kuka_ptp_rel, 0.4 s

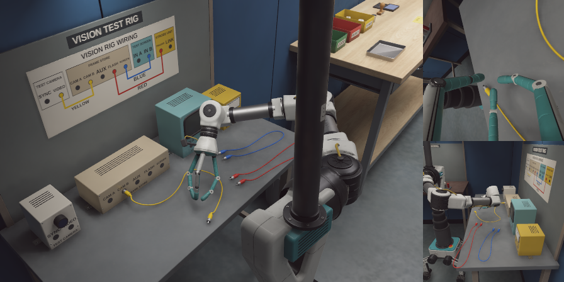R joints 90 51 -99 93 -47 76 -95, 454 -67 60, -41 59 -70, 40 -57 -72, 26, tips 0 -26 200, 14 8 199, -14 8 200. Torso joints 280. Base. Camera -301 505 1010, 61 -51 -60, -66 -75 -2

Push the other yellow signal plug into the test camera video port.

PTP_REL {A1 -0.47, A2 -0.21, A3 -0.13, A4 -0.67, A5 -0.52, A6 3.05, A7 -3.33}
GRIP(25.7)
